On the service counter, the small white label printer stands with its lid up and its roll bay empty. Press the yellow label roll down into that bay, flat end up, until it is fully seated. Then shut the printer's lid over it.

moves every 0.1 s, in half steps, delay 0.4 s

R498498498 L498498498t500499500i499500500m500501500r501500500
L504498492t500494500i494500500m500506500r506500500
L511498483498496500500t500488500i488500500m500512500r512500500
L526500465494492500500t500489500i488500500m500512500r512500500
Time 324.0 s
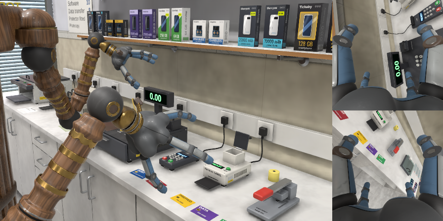C516 R507593467561562550569489428196t500390679i609500679m500609679r391500679e400627403 L475566660584554495470538413195t500610679i610500679m500390679r390500679e379624652

L545500446492488500500t500491500i489500500m500511500r511500500
L561502431490482502500t500494500i489500500m500511500r511500500
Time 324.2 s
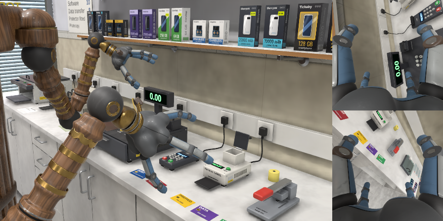C516 R507593467561562550569489428196t500390679i609500679m500609679r391500679e400626403 L475566659584554495470538413195t500608679i608500679m500392679r392500679e379624652

L568502423488478503500t500495500i489500500m500511500r511500500
L570500418486476501500t500495500i489500500m500511500r511500500e562482507
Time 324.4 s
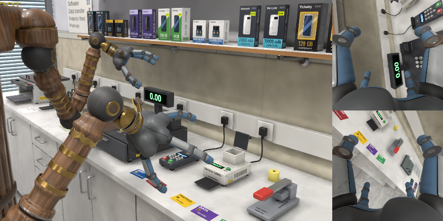C516 R507593467561562549569489428196t500390679i609500679m500609679r391500679e400626403 L478567656584555496472536411177t500599679i599500679m500401679r401500679e382625652

L570500418484476501500t500493500i489500500m500511500r511500500e550462530
L568500421482474503500t500492500i489500500m500511500r511500500e550440550
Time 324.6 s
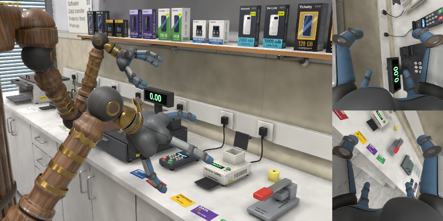C516 R507593467561562549569489428196t500390679i609500679m500609679r391500679e400626403 L483567651583555498476533409170t500595679i594500679m500406679r406500679e384625651

L568500421482472503500t500491500i488500500m500511500r511500500e563424555
L570502420482472503500t500491500i488500500m500512500r512500500e577412550
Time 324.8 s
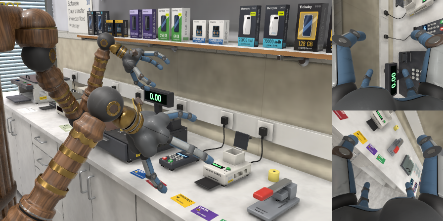C516 R507594467561562549569489428196t500390679i609500679m500609679r391500679e400626403 L493567640583556504486527405157t500591679i586500679m500414679r414500679e395622652

R498500498 L570504420482472503500t500491500i488500500m500512500r512500500e588404542
L570504422480472503500t500491500i488500500m500512500r512500500e596398529
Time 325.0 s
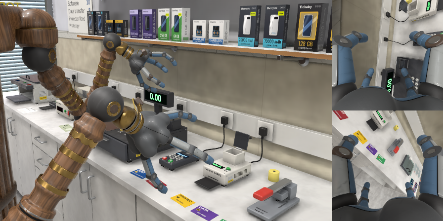C516 R507593467561562550569489428196t500390679i609500679m500609679r391500679e400626403 L501568631581558509496520402146t500586679i579500679m500421679r421500679e400616657

L568504427480472503500t500491500i488500500m500512500r512500500e599396515
L569506429480472503500t500490500i488500500m500512500r512500500e598396501
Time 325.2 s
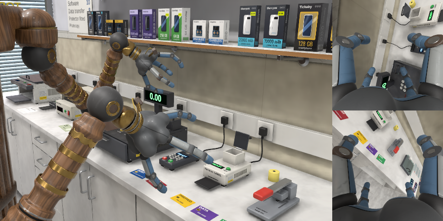C516 R507593467561562549569489428196t500390679i609500679m500609679r391500679e400626403 L509568623579560514507513401133t500581679i572500679m500428679r428500679e409606663

L569508433480470503500t500488500i488500500m500512500r512500500e596398489
L571508434480470503500t500488500i494500500m500506500r506500500e593398479
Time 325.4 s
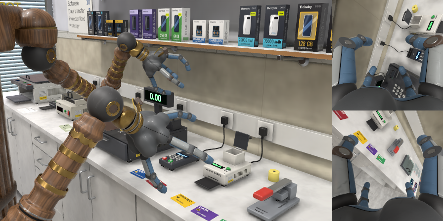C516 R507594467561562549569489428196t500390679i609500679m500609679r391500679e400627403 L517569614576562518518506402120t500575679i565500679m500435679r435500679e420595666

L571510436480472503500t500488500i494500500m500506500r506500500e587402470
L571512438480472503500t500488500i497500500e580408460
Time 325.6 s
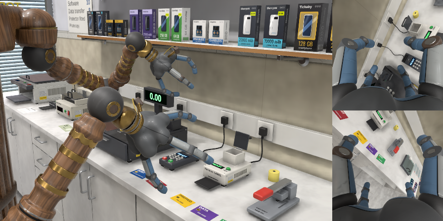C516 R507594467561562549569489428196t500390679i609500679m500609679r391500679e400627403 L525570606573564522529499404108t500569679i558500679m500442679r442500679e431583666

L573514440480470503500t500492498i486500497m500514497r514500497e576410452
L575518442480470503500t500498500i499500500m500501500r501500500e571412444
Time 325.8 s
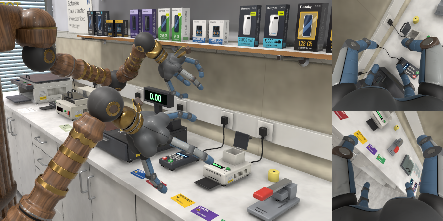C516 R507593467561562549569489428196t500390679i609500679m500609679r391500679e399627403 L531571601571566525538494408096t500563679i553500679m500447679r447500679e436577665

L577520444480472503500t500495499i495500499m500505499r505500499e565416439
L580522448478472503500t500499501i506500501m500495501r495500501e561422431
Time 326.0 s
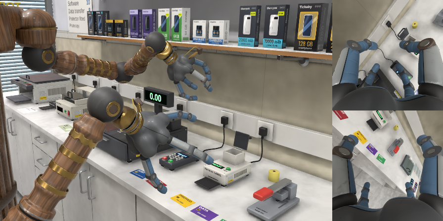C516 R507594467561562549569489428196t500390679i609500679m500609679r391500679e400627403 L539573594567569528548488413087t500556679i550500679m500449679r449500679e446567661

L582524450478470503500e558452421
L584528452478472503500e556494411
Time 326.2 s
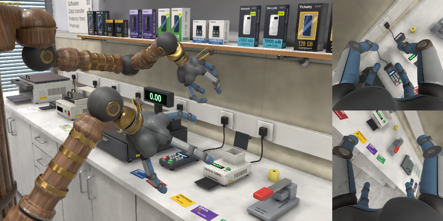C516 R507594467561562549569489428196t500390679i609500679m500609679r391500679e399627403 L550576586561572531561481423074t500550678i543500678m500457678r457500678e459552652

L586532454480472503500
L588536460480472501500m500499500r499500500
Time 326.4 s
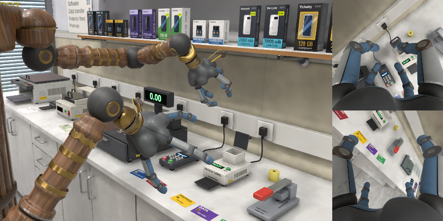C516 R507594467561562549569489428196t500390679i609500679m500609679r391500679e399627403 L559579580557576532570477432073t500548678i545500678m500455678r455500678e466543645

L586542462480474501500
L585542468482478501500
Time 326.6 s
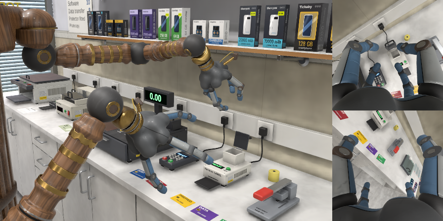C516 R507594467561562549569489428196t500390679i609500679m500609679r391500679e400627403 L566581575553578533576474440076t500549679i548500679m500453679r453500679e469541640

L581540474486480501500
L573540480488482499500
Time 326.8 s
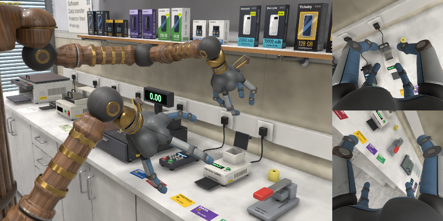C516 R507594467561562549569489428196t500390679i609500679m500609679r391500679e399626403 L578586569547582533584470454077t500549679i549500679m500452679r452500679e477543624

L561538485490484498500
L556536491490488498500
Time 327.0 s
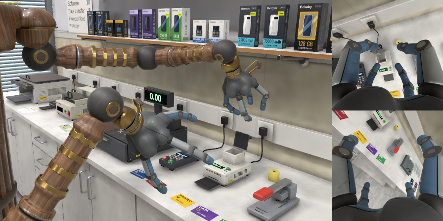C516 R507594467561562549569489428196t500390679i609500679m500609679r391500679e399627403 L588591565543585531588469464078t500549679i549500679m500452679r452500679e481544613

L544528496492492498500
L530520499494494498500
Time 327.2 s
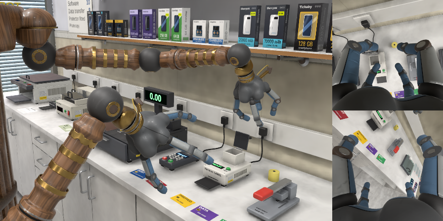C516 R507594467561562549569489428196t500390679i609500679m500609679r391500679e399627403 L594595562540586531590469470078t500549679i549500679m500452679r452500679e482544607

L514510501
L502504504
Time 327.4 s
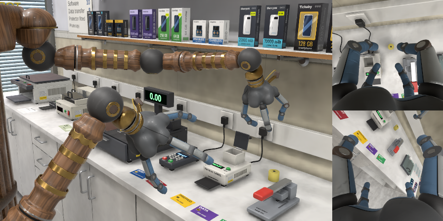C516 R507594467561562549569489428196t500390679i609500679m500609679r391500679e399627403 L603600560538588530592468478078t500549679i549500679m500452679r452500679e485545592

hold
hold
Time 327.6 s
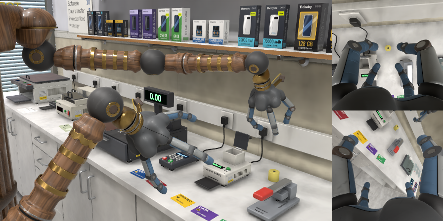C516 R507594467561562550569489428196t500390679i609500679m500609679r391500679e399627403 L606602559537588529593468480078t500549679i549500679m500452679r452500679e485544588

L496498504
hold
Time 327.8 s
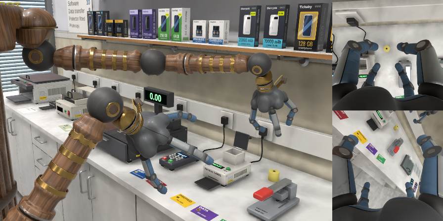C516 R507594467561562550569489428196t500390679i609500679m500609679r391500679e399627403 L607603559537588529593467481078t500549679i549500679m500452679r452500679e486544583

R498500502 L496500502
R498506502e506508498 L494506502e501512478
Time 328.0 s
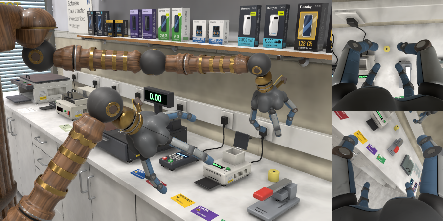C516 R507593467561562550569489428196t500390679i609500679m500609679r391500679e399627403 L607603559537588529592467481078t500549679i549500679m500452679r452500679e485544584

R496518502e506520498 L494518502e501524480
R498530502e504532498 L496532502e501534480
R498540502e500540502 L496540502e501538480
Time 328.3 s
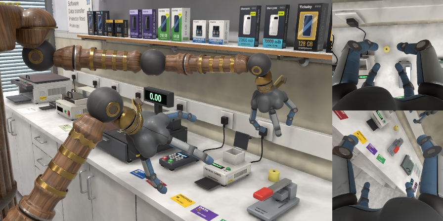C516 R507594467561562550569489428196t500390679i609500679m500609679r391500679e399627403 L608603559538588528592467481078t500549679i549500679m500452679r452500679e486544584

R498548502e496546506 L494548502e501542482
R498546502e498544506 L494546502e501542482
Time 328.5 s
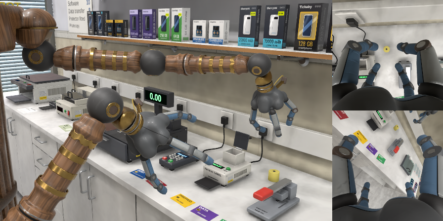C516 R507594467561562550569489428196t500390679i609500679m500609679r391500679e399627404 L608604559538588529592467481078t500549679i549500679m500452679r452500679e486545583

R498540500e502540502 L494540502e501540480
R496534500e506536496 L496534502e501538480
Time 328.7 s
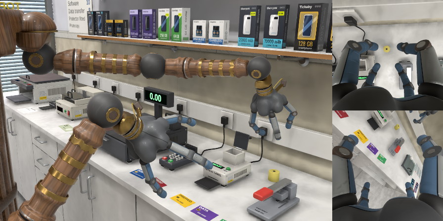C516 R507599467561562550569489428196t500390679i609500679m500609679r391500679e399634404 L608609559537588528592467481078t500549679i549500679m500452679r452500679e485551583

R496538502e504538498 L496538502e501540480
R498538502e504538498 L494536502e501538482
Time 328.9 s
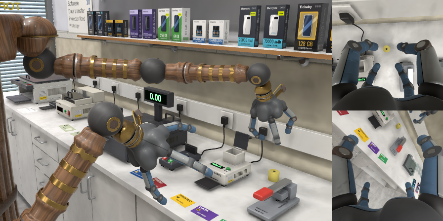C516 R507604467561562550569489428196t500390679i609500679m500609679r391500679e398636404 L608613559537588529593467481078t500549679i549500679m500452679r452500679e485554583

R498536502e504538498 L494538502e501538482
R498536502e504538498 L496536502e501538480
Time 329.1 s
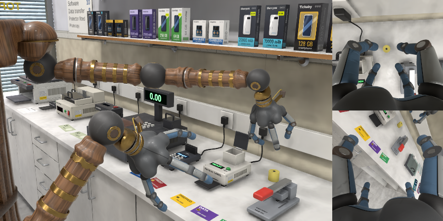C516 R507608467561562550569489428196t500390679i609500679m500609679r391500679e398641405 L607618559537588529592467481078t500549679i549500679m500452679r452500679e485559583

R498538502e504538500 L496538502e501540480
R498538502e502538500 L496538502e501540482
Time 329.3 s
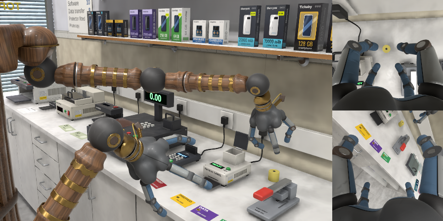C516 R507614467561562550569489428196t500390679i609500679m500609679r391500679e398648405 L607623559537588528592467481078t500549679i549500679m500452679r452500679e485565583

R498536502e504536498 L494536502e501538482
R498536500e504536498 L494534502e501536482
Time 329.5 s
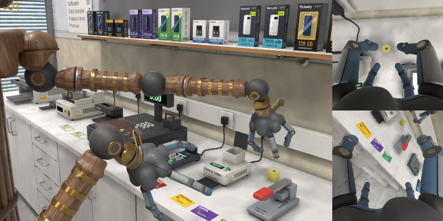C516 R507618467561562550569489428196t500390679i609500679m500609679r391500679e398652404 L607628559537588529592467481078t500549679i549500679m500452679r452500679e485570583

R498534500e504538498 L496534502e501536482
R498532502e506536496 L496532502e501536482
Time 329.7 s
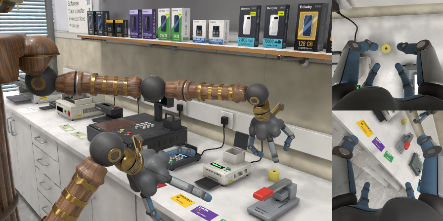C516 R507622467561562550569489428196t500390679i609500679m500609679r391500679e398654404 L608631559537588528592467481078t500549679i549500679m500452679r452500679e485572583

R498524502e512528491 L496524502e501532482
R496512502e510516494 L496512502e501518482
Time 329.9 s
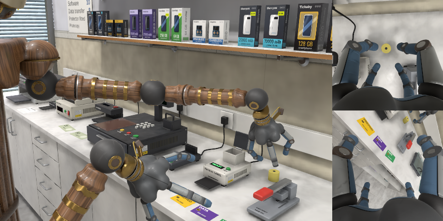C516 R507626467561562550569489428196t500390679i609500679m500609679r391500679e398658404 L607635559537588529592467481078t500549679i549500679m500452679r452500679e485576583

hold
hold
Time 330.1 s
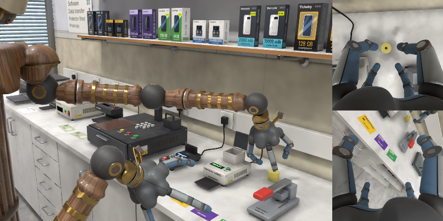C516 R507630467561562550569489428196t500390679i609500679m500609679r391500679e398663404 L607639560537588529592467481078t500549679i549500679m500452679r452500679e485580583

L494498502
hold
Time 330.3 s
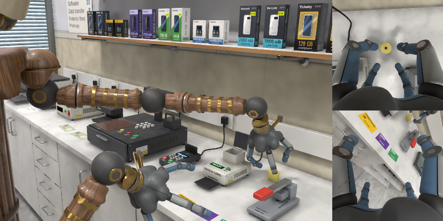C516 R507634467561562550569490428196t500390679i609500679m500609679r391500679e400667403 L608643560537588529592467481078t500549679i549500679m500452679r452500679e486585583

hold
L496504502
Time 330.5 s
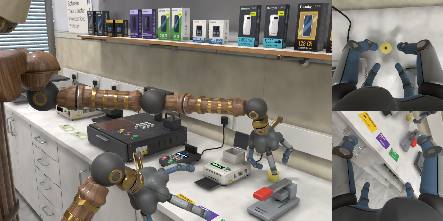C516 R507634467561562550569489428196t500390679i609500679m500609679r391500679e400667403 L608643559537588529592467481078t500549679i549500679m500452679r452500679e486585583

L496512506
L494526510
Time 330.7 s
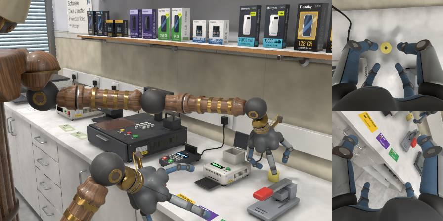C516 R506633467561562550569489428196t500390679i609500679m500609679r391500679e399667403 L607643560538588528592467481078t500549679i549500679m500452679r452500679e486585584

L495542512
L496548510
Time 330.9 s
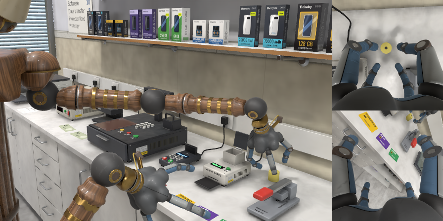C516 R506634467561562550569489428196t500390679i609500679m500609679r391500679e399667403 L607643560538588528592467481078t500549679i549500679m500452679r452500679e486585584

L496542506t500499500
L494532500t500493500i494500500m500506500r506500500
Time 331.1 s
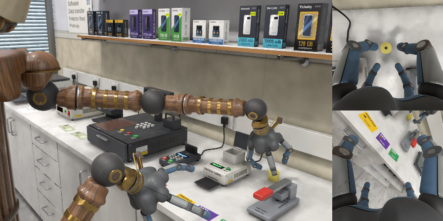C516 R506634467561562550569489428196t500390679i609500679m500609679r391500679e399667403 L607644560538588528592467481078t500549679i549500679m500452679r452500679e485585584

L496524500t500489500i489500500m500511500r511500500
L496512502t500497499i496500499m500504499r504500499
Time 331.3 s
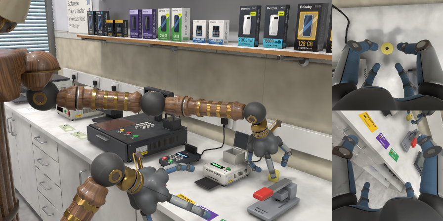C516 R506634467561562550569489428196t500390679i609500679m500609679r391500679e399667403 L607649561537588529592467481078t500549679i549500679m500452679r452500679e485588585

L496504502t500496498i494500498m500506498r506500498
Lt500495498i494500498m500505498r505500498
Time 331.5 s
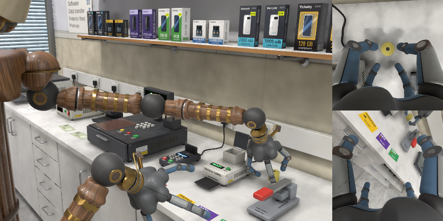C516 R507634467561562550569489428196t500390679i609500679m500609679r391500679e399667403 L607655562537588529593467481077t500549679i549500679m500452679r452500679e485591585

hold
hold
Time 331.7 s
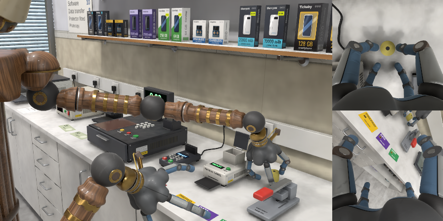C516 R507634467561562550569489428196t500390679i609500679m500609679r391500679e399667403 L607657561537588528592467481067t500543679i544500679m500456679r456500679e485592584

Li495502499r502500500
hold
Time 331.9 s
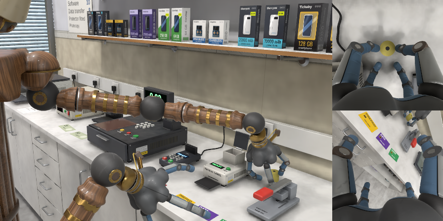C516 R506634467561562550569489428196t500390679i609500679m500609679r391500679e399667403 L607658561538588528592467481062t500542678i542500678m500460677r460500677e485592584

L496494502
L496482502
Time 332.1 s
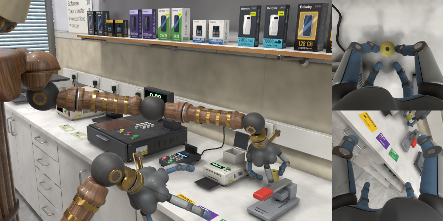C516 R506634467561562550569489428196t500390679i609500679m500609679r391500679e399667403 L607658561538588528592467481058t500540678i541499678m500463677r463500677e485592584

L496460502500498500500
L496434502
L494414500
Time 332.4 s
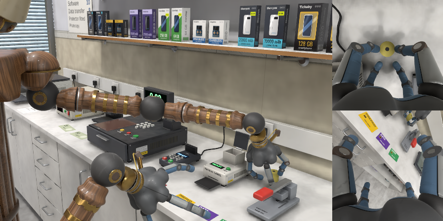C516 R506634467561562550569489428196t500390679i609500679m500609679r391500679e399667403 L607657561538588529592467481056t500540678i541499678m500464677r464500677e485592584

L490404500
L480404501
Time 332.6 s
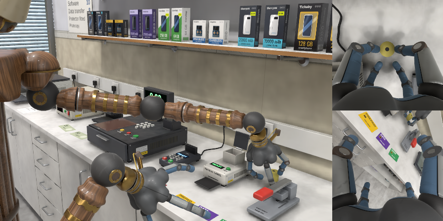C516 R507634467561562550569489428196t500390679i609500679m500609679r391500679e399667403 L607655562537588529592467481056t500540678i541498678m500464677r464500677e485590585

L464410500
Re504498502 L444430499500498500500e496486546
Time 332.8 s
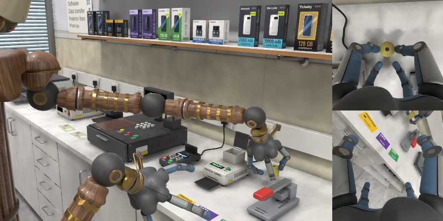C516 R507634467561562550569489428196t500390679i609500679m500609679r391500679e399667403 L607647562537588529593467482056t500540678i541498678m500464677r465500677e485585586

L426454498i495504499
L414474500498498502500
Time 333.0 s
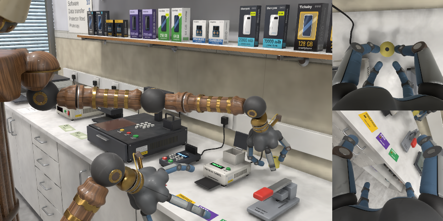C516 R506634467561562550569489428196t500390679i609500679m500609679r391500679e399667403 L607639561537588529592467482056t500540678i541498678m500464677r465500677e486583586

L404486505
L405494517
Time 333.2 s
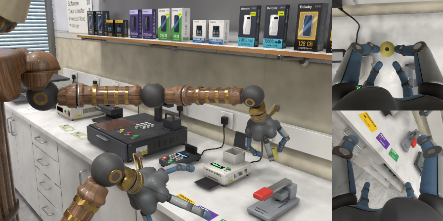C516 R507634467561562550569489428196t500390679i609500679m500609679r391500679e399667403 L602627561538588529592466482056t500540678i541498678m500464677r465500677e485578595

L412496536500498502500
L424502552e472494577
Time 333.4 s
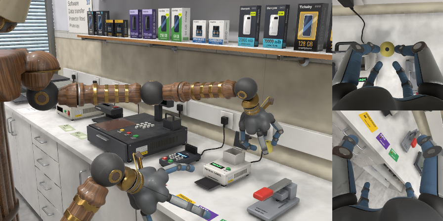C516 R506634467561562550569489428196t500390679i609500679m500609679r391500679e399667403 L593623561538588529592466482056t500540678i541498678m500464677r465500677e483579605

L445514557
L464522550
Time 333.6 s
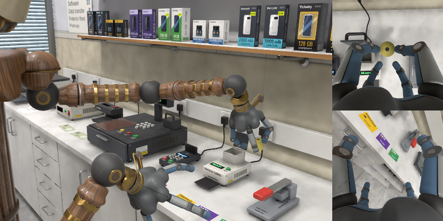C516 R506634467561562550569489428196t500390679i609500679m500609679r391500679e399667403 L585622561538588529592466483056t500540678i541498679m500464677r465500677e482580610

R500498500 L483526529
L494520510
